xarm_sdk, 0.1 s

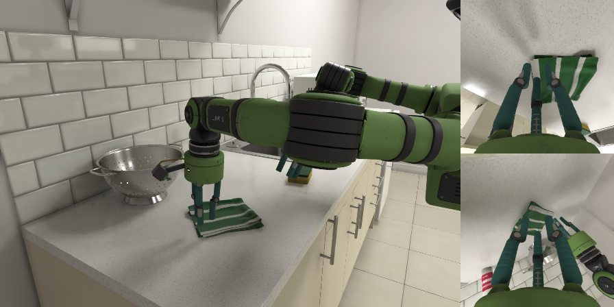R 394 205 138, 25 43 -87, -53 81 25, 31. L 533 348 53, 6 1 -100, 98 -19 6, 26. Camera 151 819 383, 52 -80 -30, -84 -54 -2
right.set_servo_cartesian([393.7, 204.5, 137.8, 164.1, 25.6, -154.0])
right.set_gripper_position(262)
left.set_servo_cartesian([533.5, 347.9, 52.9, 176.6, -1.3, 79.2])
left.set_gripper_position(216)

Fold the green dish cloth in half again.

right.set_servo_cartesian([393.9, 204.6, 137.6, 164.1, 25.6, -154.0])
left.set_servo_cartesian([530.7, 354.8, 31.0, 179.6, -0.1, 71.4])
